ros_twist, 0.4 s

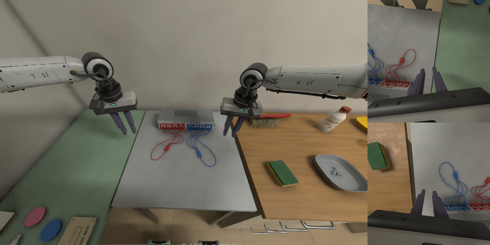R 496 -195 109, 1 0 -100, 19 98 0, 25. L 480 232 139, 0 0 -100, -23 97 0, 25. Base. Head 1 46. Camera 151 1 528, 70 1 -72, 1 -100 0

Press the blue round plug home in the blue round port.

right_twist: {linear: {x: -0.051, y: -0.086, z: 0.063}, angular: {x: 0.00, y: 0.00, z: -0.15}}
right_gripper: {position: 0.025}
left_twist: {linear: {x: 0.000, y: 0.000, z: 0.000}, angular: {x: 0.00, y: 0.00, z: 0.00}}
left_gripper: {position: 0.025}
cmd_vel: {linear: {x: 0.000, y: 0.000}, angular: {z: 0.000}}
head: {pan: 0.00, tilt: 0.00}
